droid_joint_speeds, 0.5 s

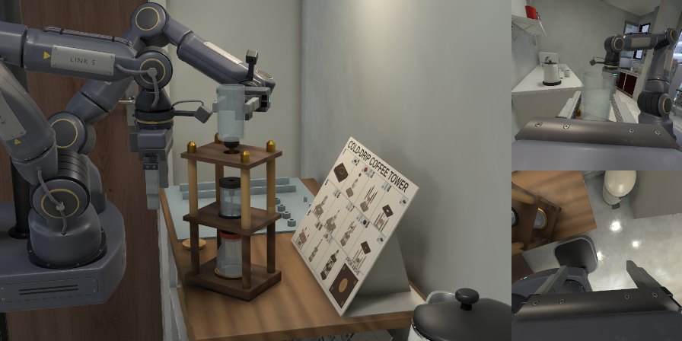R joints -1 -22 -10 120 -24 80 7, 241 -335 293, 0 0 -100, -20 -98 0, 110. L joints -11 41 12 86 65 80 -116, 412 -118 395, -42 -91 0, -91 42 0, 56. Torso joints 506. Base. Camera 172 -1631 712, 18 94 -28, 98 -19 -1

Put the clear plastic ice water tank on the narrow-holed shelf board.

[0.00, 0.00, 0.00, 0.00, 0.00, 0.00, 0.00, 0.00, 0.00, 0.01, -0.01, 0.01, -0.01, -0.01, -0.01, 0.58, 0.000, 0.000, 0.000, 0.000]
